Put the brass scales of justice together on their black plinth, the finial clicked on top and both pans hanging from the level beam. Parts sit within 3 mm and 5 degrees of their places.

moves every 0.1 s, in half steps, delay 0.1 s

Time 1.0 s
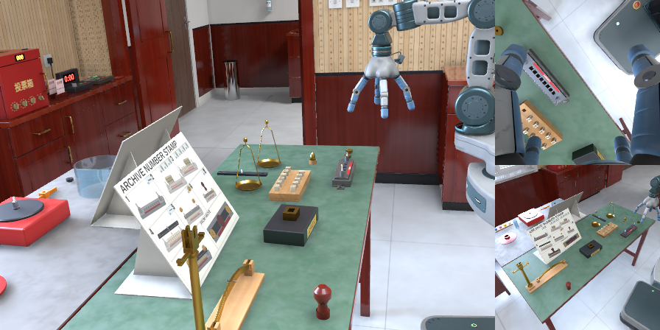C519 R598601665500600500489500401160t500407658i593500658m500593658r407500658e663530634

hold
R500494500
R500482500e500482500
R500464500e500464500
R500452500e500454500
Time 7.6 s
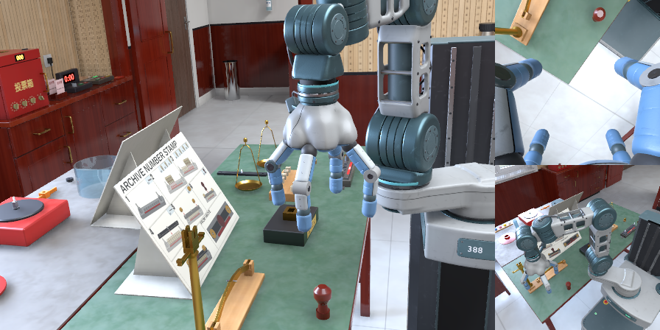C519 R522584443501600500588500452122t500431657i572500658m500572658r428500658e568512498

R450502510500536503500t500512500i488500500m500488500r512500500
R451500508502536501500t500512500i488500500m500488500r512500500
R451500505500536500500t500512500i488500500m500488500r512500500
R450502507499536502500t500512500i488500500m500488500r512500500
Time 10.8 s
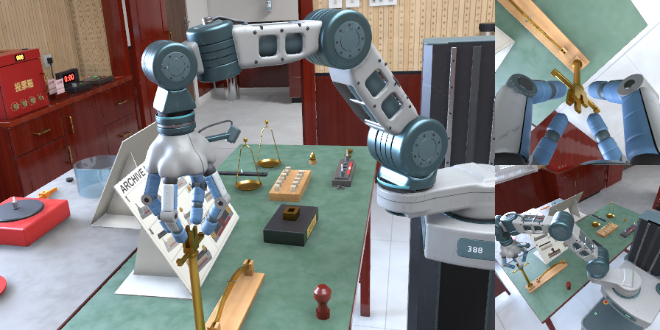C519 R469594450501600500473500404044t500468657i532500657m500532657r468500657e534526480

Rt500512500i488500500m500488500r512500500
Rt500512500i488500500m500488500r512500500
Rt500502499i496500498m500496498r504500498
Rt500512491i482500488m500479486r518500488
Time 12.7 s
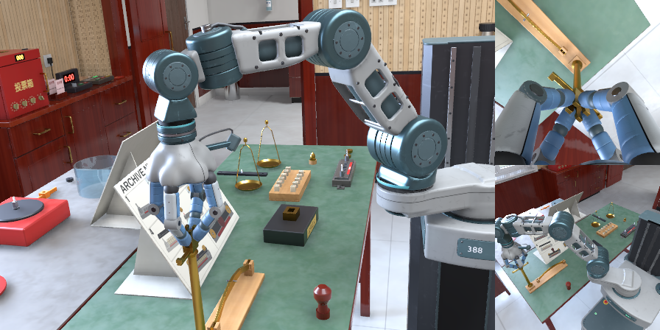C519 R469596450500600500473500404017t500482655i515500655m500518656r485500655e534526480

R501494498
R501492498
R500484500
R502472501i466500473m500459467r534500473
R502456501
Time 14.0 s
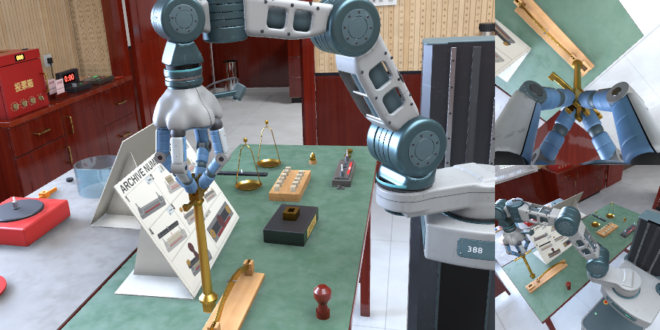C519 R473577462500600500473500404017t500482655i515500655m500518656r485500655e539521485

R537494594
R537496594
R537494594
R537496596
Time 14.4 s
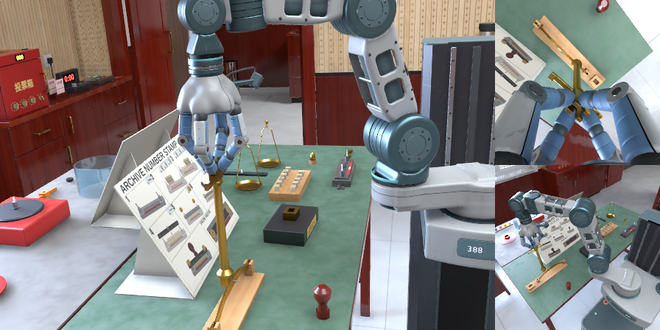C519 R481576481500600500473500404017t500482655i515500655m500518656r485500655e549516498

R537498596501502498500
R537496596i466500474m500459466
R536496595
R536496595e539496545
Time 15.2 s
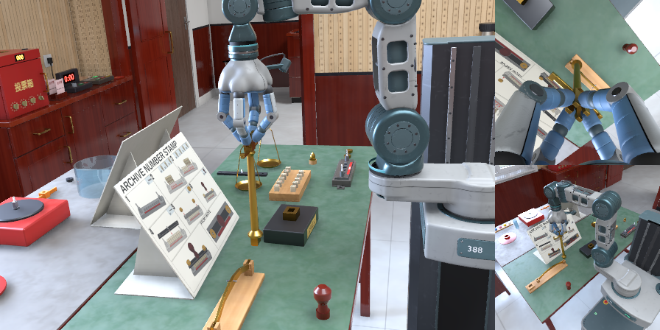C519 R497577524500600500471500404017t500482655i515500655m500518656r485500655e569512518

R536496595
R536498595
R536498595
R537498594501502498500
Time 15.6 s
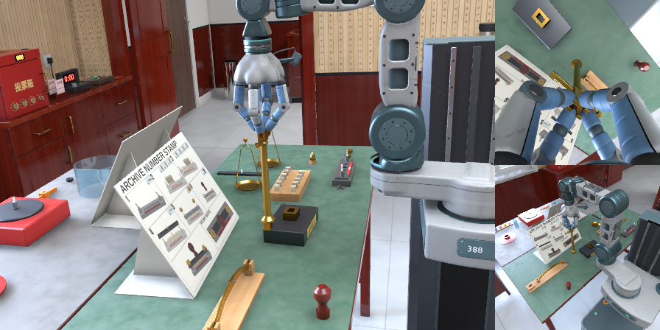C519 R504576542500600500471499404004t500488652i507500651m500511652r493500650e573512522

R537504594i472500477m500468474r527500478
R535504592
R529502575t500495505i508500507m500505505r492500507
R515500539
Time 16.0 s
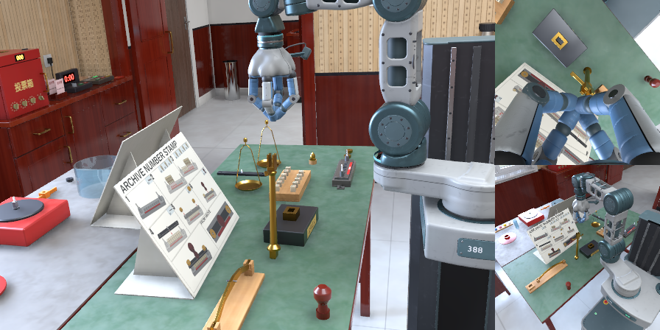C519 R511577562500600500470500405004t500489652i507500651m500511653r493500650e575512529

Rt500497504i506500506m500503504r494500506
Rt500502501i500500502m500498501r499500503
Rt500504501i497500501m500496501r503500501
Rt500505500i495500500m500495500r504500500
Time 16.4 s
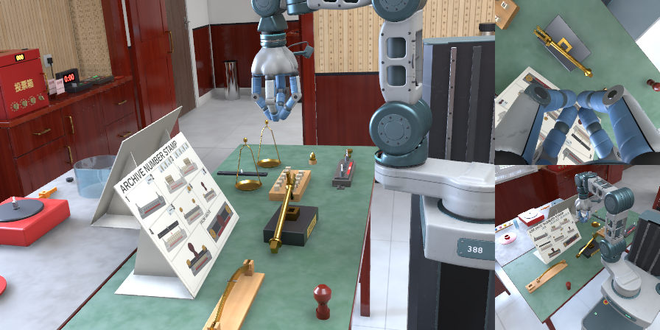C519 R512577565500600500470500405010t500486657i512500657m500514657r487500657e575512530

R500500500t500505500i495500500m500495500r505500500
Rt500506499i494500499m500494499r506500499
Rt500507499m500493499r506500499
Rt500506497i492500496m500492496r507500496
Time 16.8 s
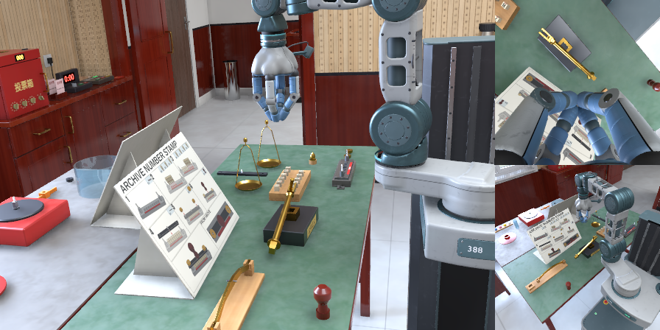C519 R512577565500600500470500405005t500488659i511500659m500512659r489500659e575512530

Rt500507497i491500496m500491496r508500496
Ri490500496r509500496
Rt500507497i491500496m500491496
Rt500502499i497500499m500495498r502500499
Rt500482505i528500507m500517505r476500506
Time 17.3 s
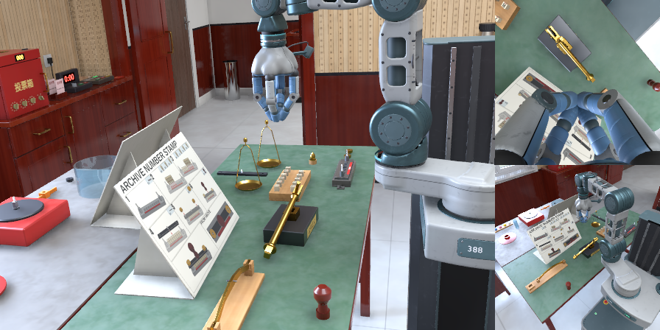C519 R512577565500600500470500405003t500489659i510500659m500511659r490500659e575512530

Rt500454507i573500503m500542507r425500502
Rt500433502i600500485m500571501r401500487
Rt500445496i588500471m500559497r418500479
Rt500467494i546500479m500538494
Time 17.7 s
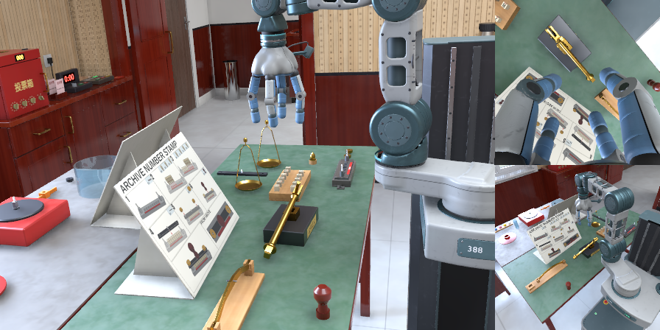C519 R512577565500600500470500405084t500445667i571500665m500548667r428500665e575512530

Rt500481494i515500491m500523493r481500487
Rt500489496i509500492
Rt500494497r494500495
R500502500500502500500t500510499m500491499r493500494
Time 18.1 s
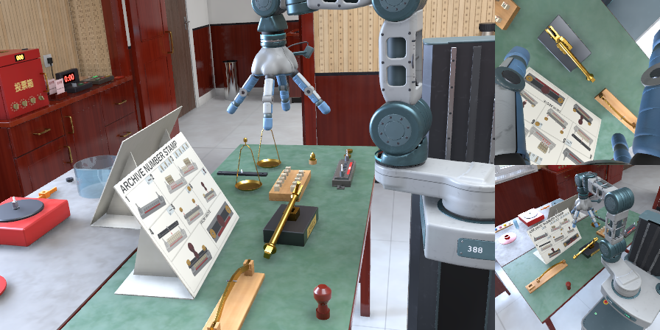C519 R512577565500600500470500405160t500408659i618500644m500590659r383500644e575512530

R502506501502506501500m500489499
R505512506500512503500t500510499m500490499
R508518509502520504500t500510499m500491499
R510524513504528505500t500511500m500489500
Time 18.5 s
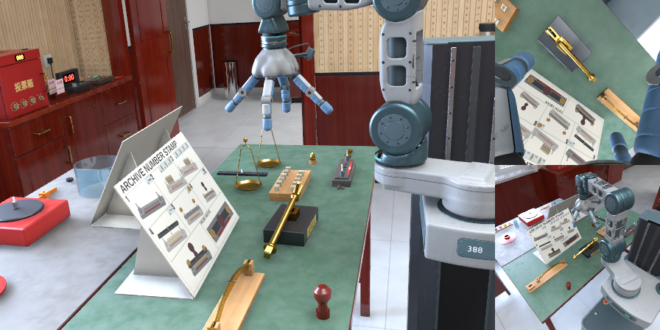C519 R513578566500600500466500406145t500418658i624500638m500582658r377500639e576512530

R510530513505534506500t500512500m500489500
R511532516504538508500t500512500m500489500
R512534517504538508500t500511500m500489500
R512534517505538506500t500512500m500489500
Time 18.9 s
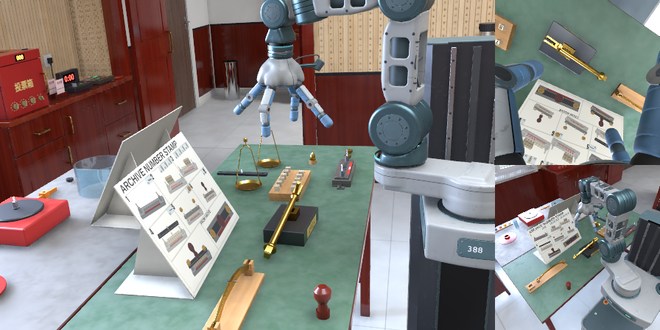C519 R515584569495600504444500417118t500433658i624500638m500570658r376500638e578512528

R512534514505536506500t500512500m500489500
R512532514505536506500t500512500m500489500
R512532517504538508500t500512500m500488500
R512534517504538508500t500512500m500488500
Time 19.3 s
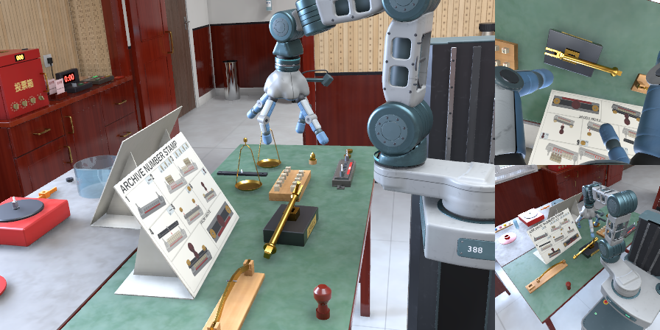C519 R517592572492599509424500435090t500448658i624500638m500557658r376500638e580512526

R511534516505536506500t500512500m500488500
R511532516507536508500t500513500m500487500
R512532514507538508500t500506500m500487500
R513534515505538506500t500505500m500489500
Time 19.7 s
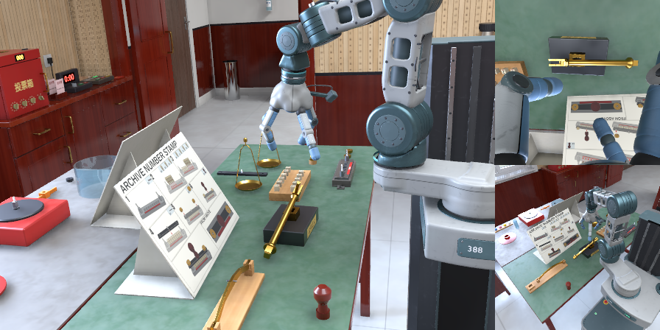C519 R519599576490598515409496459061t500463658i624500638m500543658r376500638e580513524

R511534516504536508500t500509497i499500501m500487496r501500501
R511534516504536508500t500502500i500500499m500496500r500500499
R511534516505538506500i500500499r500500499
R511534516505538506500i501500499m500502501r499500499
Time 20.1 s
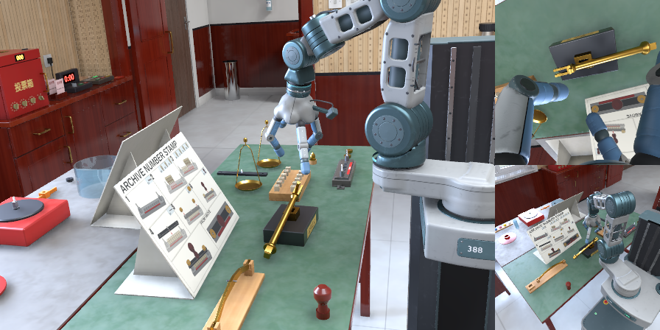C519 R522606580489597521401492486039t500472656i623500639m500529656r377500639e578512524

R511532516505536506500
R513532515505536506500
R511534516504536508500
R509536514505534506500
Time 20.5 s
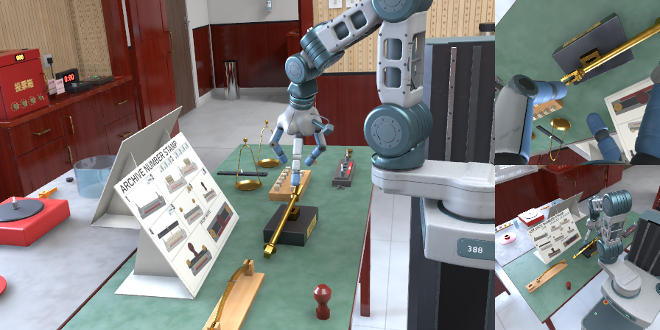C519 R524614583491596527402487513044t500468658i625500637m500531657r375500637e574512525

R508538516504528505500
R505538514504520505500
R502538514503512502500
R500532510
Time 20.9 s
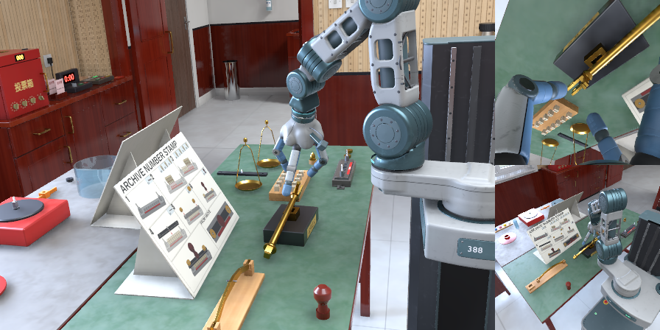C519 R526622587493595531407483533044t500468658i625500638m500531657r375500638e569513528

R500522507
R499510504
hold
hold
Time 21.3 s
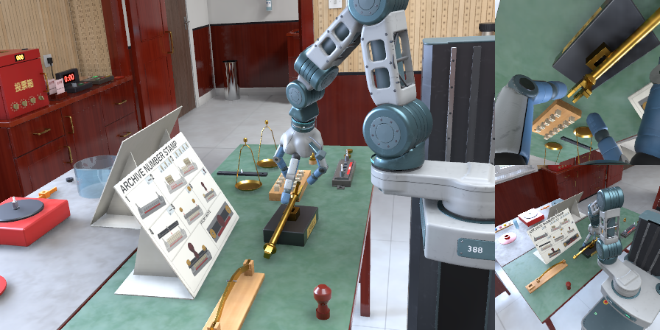C519 R526627589494595532408482535044t500468658i625500638m500531657r376500638e565513532

R500500500
hold
R500504503499500502500
R501510506
R500518510497502500500
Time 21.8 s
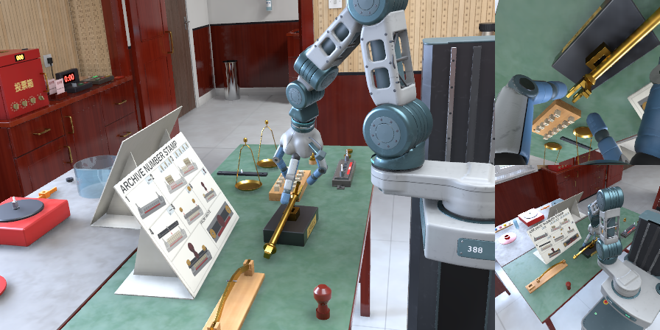C519 R526627589493595531408482535044t500468658i625500638m500531657r376500638e564514533

R498526516
R498530516497500500500
R499528512
R500524507
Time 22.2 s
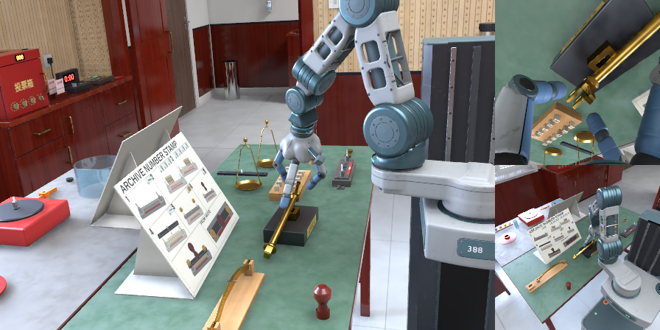C519 R525632592493595530408483536044t500468658i625500638m500531657r376500638e561515538

R498522506
R498520506
R498514506
R500510503
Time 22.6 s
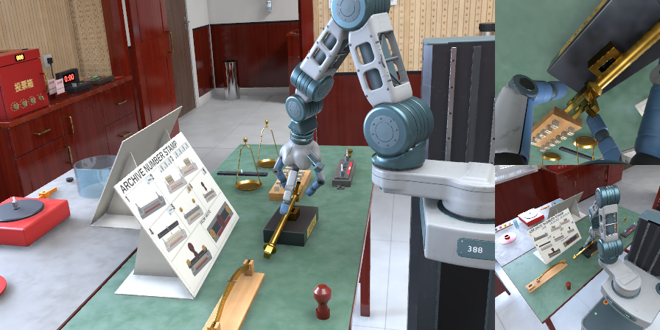C519 R525637593493595529408483536044t500468658i625500638m500531657r376500638e557517542

hold
R500500500
hold
Rt500505500m500496500
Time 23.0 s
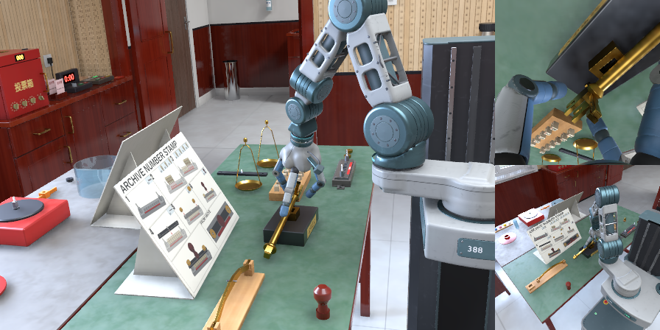C519 R525639594493595529408482536044t500468658i625500638m500531657r376500638e557517543

hold
Rt500506500m500496500
Rt500506500m500496500
Rt500506500m500496500
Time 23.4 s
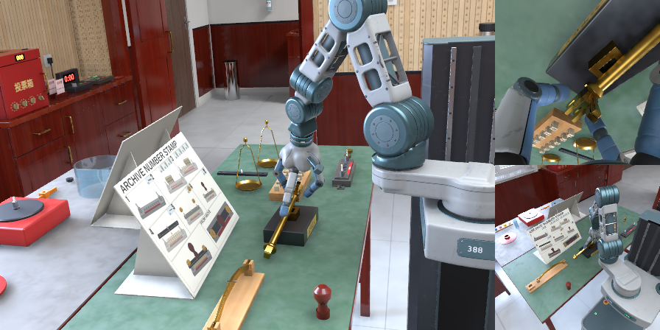C519 R525639594493595529408482536034t500474658i625500638m500527657r376500638e557517543

Rt500506500m500496500
Rt500506500m500496500
Rt500506500m500496500
Rt500506499m500496500
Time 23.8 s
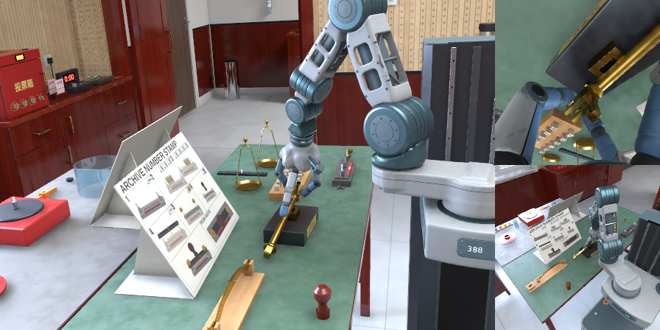C519 R525639594493595529408482536022t500482658i625500638m500523657r376500638e557517543

Rt500501499m500496500
Rt500499500m500496500
Rt500503499i499500501m500496498r501500501
Rt500510496i495500505m500490495r505500505
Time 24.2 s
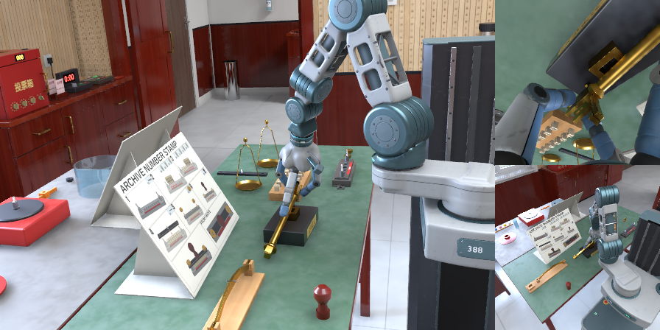C519 R525639594493595529408482536016t500483658i625500638m500519657r376500638e557517543

Rt500515493i493500506m500484491r507500506
Rt500514492i493500506m500481489r507500506
Rt500513493i493500505m500480489r507500505
Ri493500505r507500505
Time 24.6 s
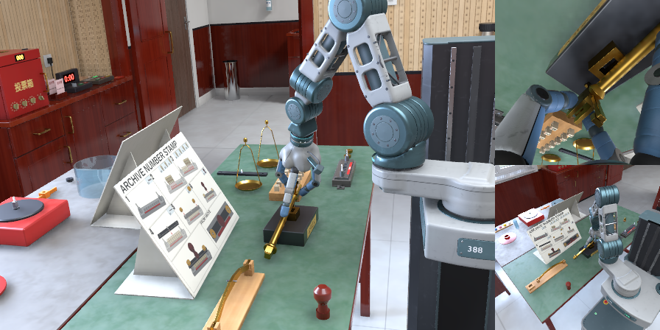C519 R525639594493595529408482536012t500487656i618500644m500519657r382500644e557517543

Ri493500505r507500505
Ri493500505r507500505
Ri493500505r507500505
R500500500i493500505r507500504
